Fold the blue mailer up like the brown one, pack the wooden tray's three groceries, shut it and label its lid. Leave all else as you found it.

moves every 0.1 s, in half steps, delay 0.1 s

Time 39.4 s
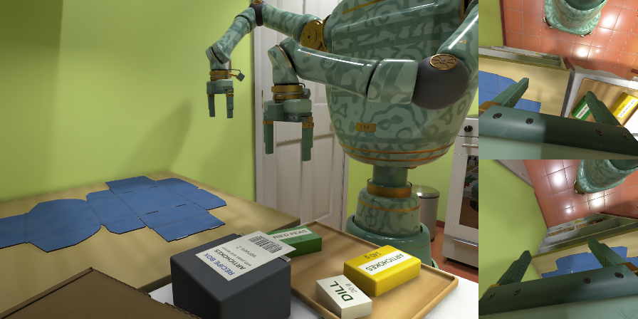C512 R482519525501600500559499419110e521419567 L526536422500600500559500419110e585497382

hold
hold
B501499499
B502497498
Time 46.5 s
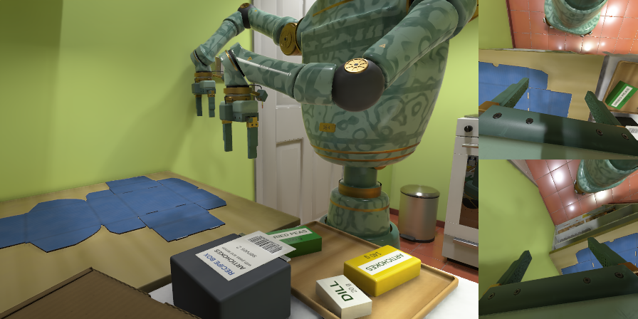C512 R470518536501600500550500413110e512419575 L503536429500600501550501413110e556497384

hold
hold
hold
hold
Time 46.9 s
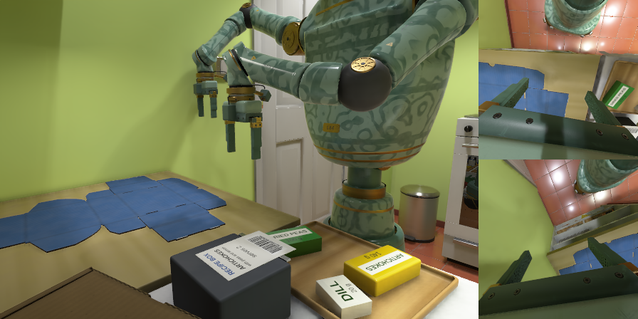C512 R469519537501600500550499413110e512419574 L503536430500600500550500413110e557497384

hold
hold
hold
hold
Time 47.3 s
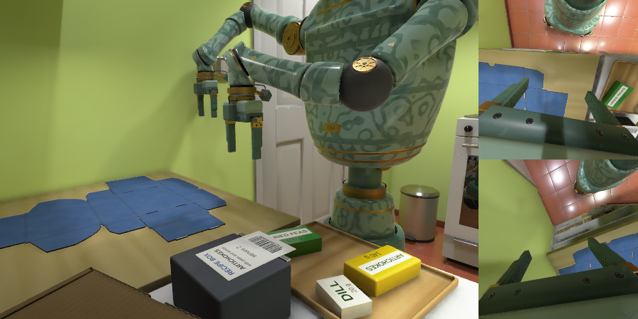C512 R469519536501600500550499413110e512419574 L503536430500600500550500413110e557497384

hold
hold
R498502498
R495508497498498500500e497518509
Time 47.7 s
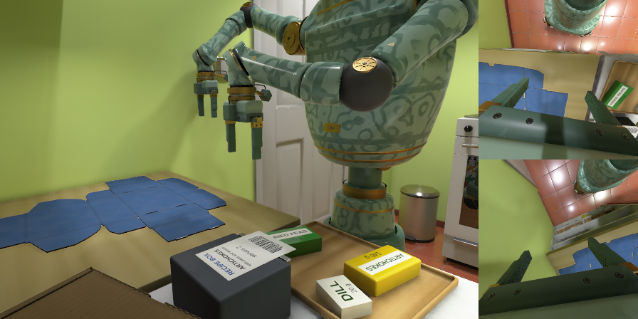C512 R469519536501600500550499413110e512419574 L503536430500600500550500413110e557497384

R491514493496496503500e499536518
R484520488494496503500e498552525
R481526483492494503500e494568525
R474532478491494505500e494582525
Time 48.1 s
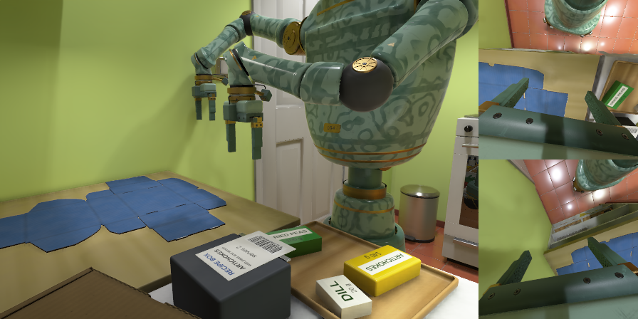C512 R466523534500600496553497415110e511430578 L503536430500600500550500413110e557497383

R471538470491494507500e493596523
R468544462491494507500e490610516
R464546453491494509500
R463548445491494509500
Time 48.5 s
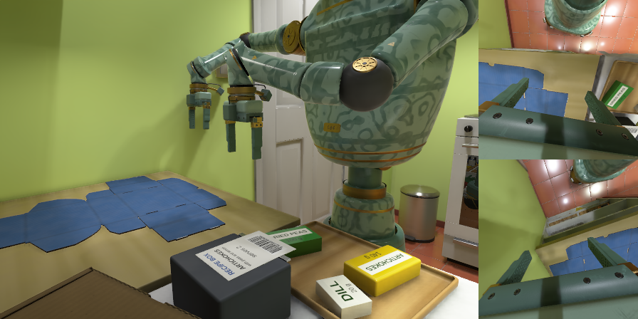C512 R460532526495599489557494418110e509453581 L503536430500600500550500413110e557497384

R464546437491496509500e489622479
R465544429491498509500e486618464
R466540422492498511500e486614451
R471538417493498509500e491612441
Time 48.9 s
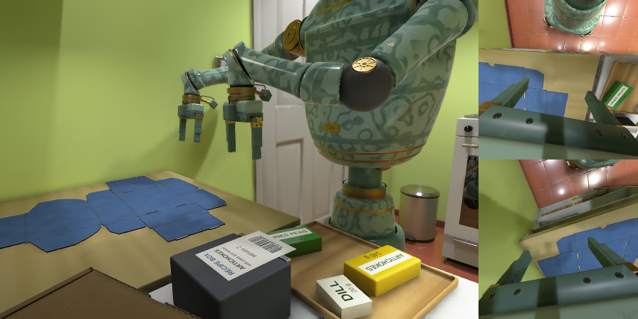C512 R453542511490598482560492420110e507479574 L503536430500600500550500413110e557497384

R475530417493500507500e492600432
R481526416495500507500e493588428
R486520421497500507500e495574430
R491514429497500505500e496560434
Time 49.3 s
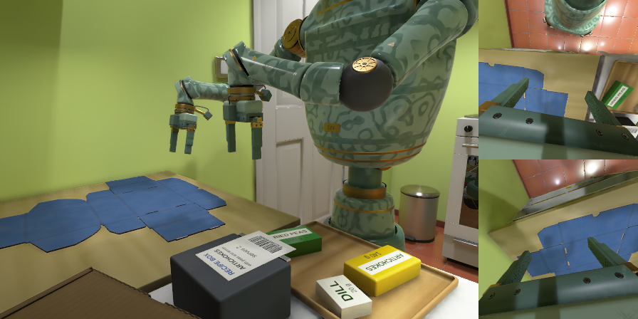C512 R448548494486597479561492421110e505497559 L503536430500600500550500413110e557497384

R495510438496500503500e499548439
R496506450e499536452
R499502464498500502500e501522465
R499500480e501512482
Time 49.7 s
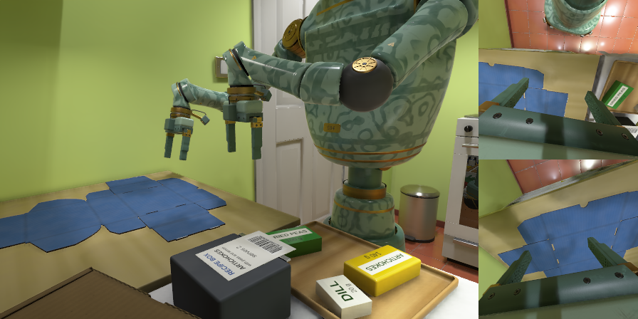C512 R447550483484596477561491421110e504505549 L503536430500600500550500413110e557497384

R501498492
hold
hold
hold
B501496500
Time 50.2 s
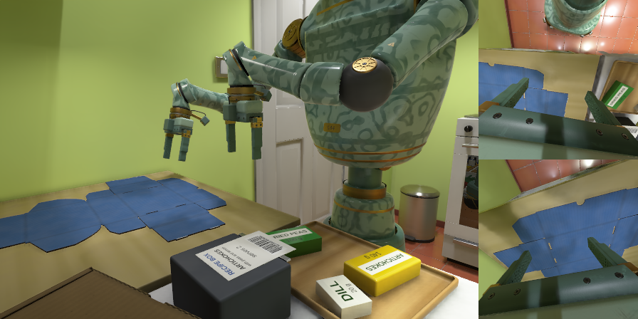C512 R447550482484596477561491421110e504506548 L503536430500600500550500413110e557497384

B504484498
B508470497
R495504507 B510460496
B511458496
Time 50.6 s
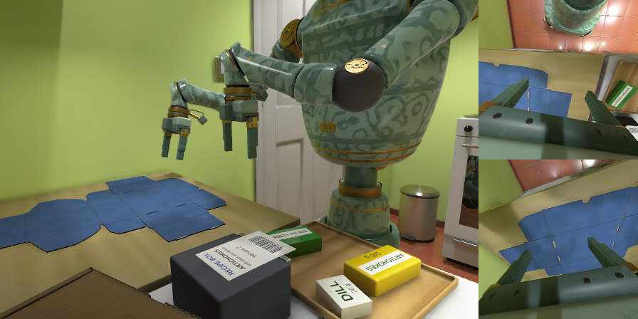C512 R442549489484596477561492421110e497506556 L497536436500600500549501413110e549497392

B509466496
B505481498
hold
hold
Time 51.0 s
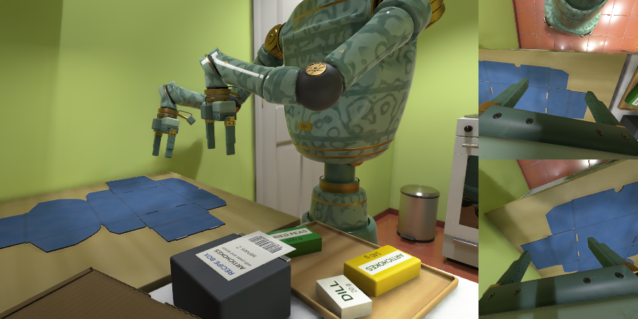C512 R432550500484596477560491421110e491506564 L487536446500600500549500413110e541497399

hold
hold
hold
hold
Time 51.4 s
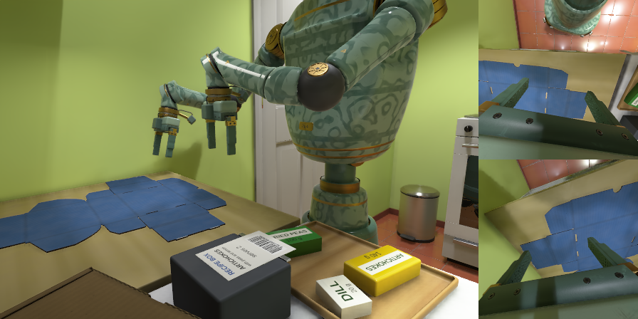C512 R433550499484596477560491421110e491506564 L488536446500600500549500413110e541497399

hold
hold
hold
R500508500500500500460 L493526483498496510460
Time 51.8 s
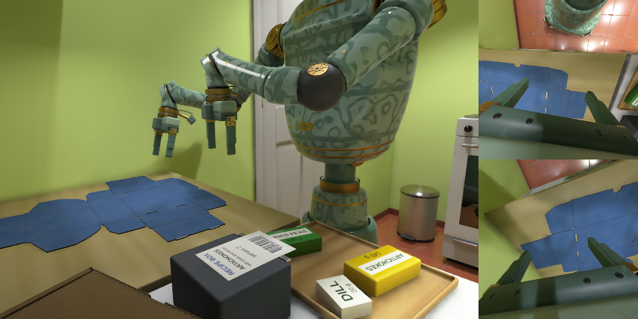C512 R433550499484596477560491421110e491506564 L488536446500600500549500413110e541497399

R502518500500500500460 L486552464495490519460
R502522500502500500460 L485566454493488523460
R500520502502502500480 L483566454492490526478
R500520502 L483566454492490526500
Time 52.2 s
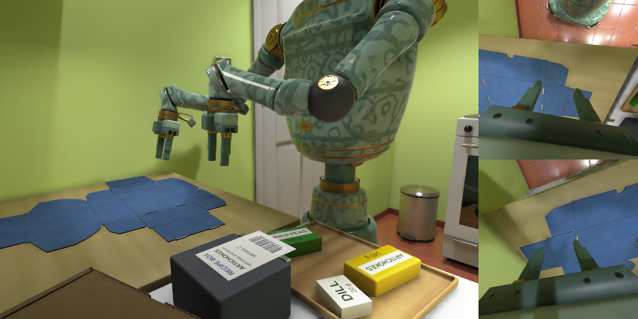C512 R433553499484596478560492420050e492507563 L485547439487599496554504416050e550507398

R502520502 L483562458494490525500
R502514500 L490538471496494517500
hold
hold
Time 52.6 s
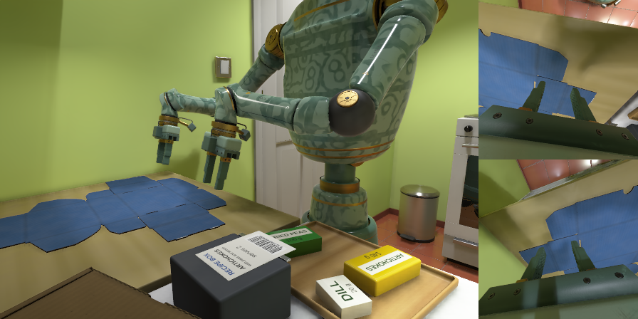C512 R433557499484596478559492420050e493508562 L482557432474596492558509419049e556510395

hold
R500502500e491492507 L500504500e506518515
R500512500e477478522 L500514500e518548540
R500518500e468472529 L502522502e528570564
